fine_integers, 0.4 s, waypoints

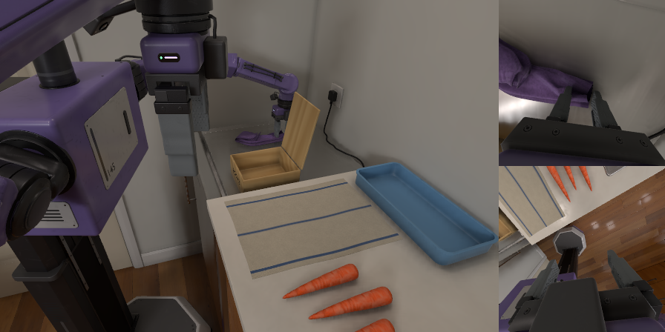R 345 -247 1284, 0 0 -100, 0 -100 0, 94. L 548 567 872, -6 -2 -100, 95 31 -6, 38. Base. Camera 414 -557 1455, 0 83 -56, 100 0 0
34455,-24735,128416,31415,-9,3,9400,54807,56709,87157,-18184,-25179,739,3791,0,0,0

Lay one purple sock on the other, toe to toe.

34469,-24766,128397,31417,-8,0,9400,54154,56522,86199,-18262,-25245,634,2888,27,0,0
